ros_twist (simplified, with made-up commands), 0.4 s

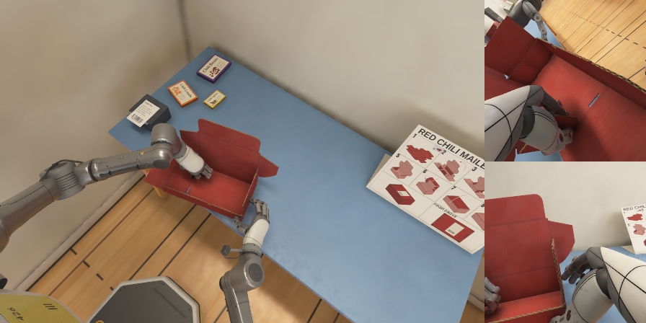R 623 -105 883, 34 70 -63, 94 -19 30, 63, tips 12 12 134, 24 89 135, 6 93 135, -11 91 131. L 642 157 825, 16 22 -96, -13 97 20, 14, tips 19 -52 130, 26 -68 136, 5 -97 134, -11 -102 131. Base. Camera 367 -247 1828, 38 25 -89, 60 -80 3

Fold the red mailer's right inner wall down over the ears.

right_twist: {linear: {x: 0.011, y: 0.013, z: 0.018}, angular: {x: -0.18, y: -0.20, z: 0.14}}
right_gripper: {position: 0.048}
right_thumb: {thumb_x: 0.003, thumb_y: -0.005, thumb_z: 0.001}
right_index: {index_x: 0.000, index_y: -0.002, index_z: 0.000}
right_middle: {middle_x: 0.000, middle_y: -0.004, middle_z: 0.000}
right_ring: {ring_x: 0.000, ring_y: -0.015, ring_z: 0.000}
left_twist: {linear: {x: 0.000, y: 0.000, z: 0.000}, angular: {x: 0.00, y: 0.00, z: 0.00}}
left_gripper: {position: 0.000}
left_thumb: {thumb_x: 0.000, thumb_y: 0.000, thumb_z: 0.000}
left_index: {index_x: 0.000, index_y: 0.000, index_z: 0.000}
left_middle: {middle_x: 0.000, middle_y: 0.000, middle_z: 0.000}
left_ring: {ring_x: 0.000, ring_y: 0.000, ring_z: 0.000}
cmd_vel: {linear: {x: 0.000, y: 0.000}, angular: {z: 0.000}}
